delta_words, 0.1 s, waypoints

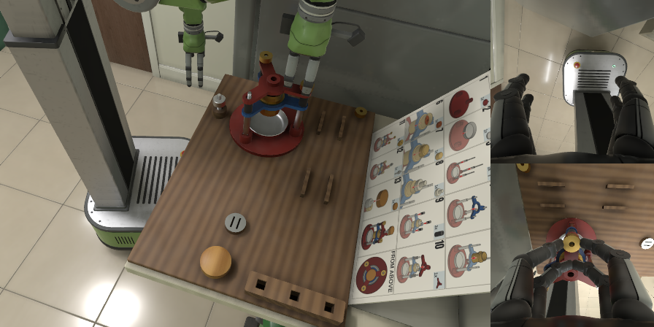R 136 493 558, 0 100 0, -25 0 -97, 21, tips 18 -19 146, 18 18 146, -18 5 141, -18 -5 141. L -117 831 984, 0 100 0, 2 0 -100, 126, tips 18 74 147, 18 -74 147, -18 -74 147, -18 74 147. Base. Camera 1526, 5 81 58, 100 -6 0

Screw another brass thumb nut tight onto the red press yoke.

R right 7 away 11 cw 41 close 14t501519493i500475489m500488494r500513494 L right 0 B500500500
